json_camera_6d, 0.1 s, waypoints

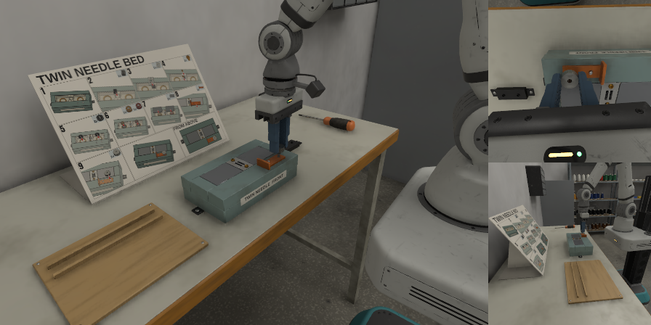R 78 -41 745, 3 87 49, -64 39 -66, 25. Base. Camera 1229, -4 -87 -49
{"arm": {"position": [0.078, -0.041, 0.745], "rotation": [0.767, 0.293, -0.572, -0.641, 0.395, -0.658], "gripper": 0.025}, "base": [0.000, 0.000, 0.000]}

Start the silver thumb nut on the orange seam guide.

{"arm": {"position": [0.078, -0.040, 0.745], "rotation": [0.767, 0.293, -0.572, -0.641, 0.395, -0.658], "gripper": 0.000}, "base": [0.000, 0.000, 0.000]}
